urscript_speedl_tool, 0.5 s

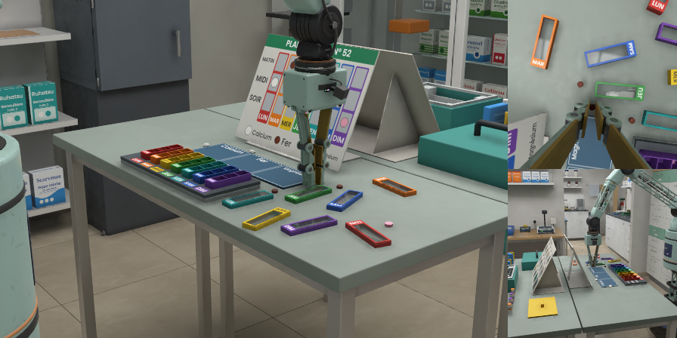R 129 521 1603, 0 100 0, -79 0 -61, 14. Base. Camera 546, 0 30 95, 100 1 0

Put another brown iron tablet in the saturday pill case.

speedl(in_tool([-0.048, 0.057, -0.103, 0.00, 0.00, 0.00]), a=5)
rq_move(237)
set_base([0.000, 0.000, 0.000])
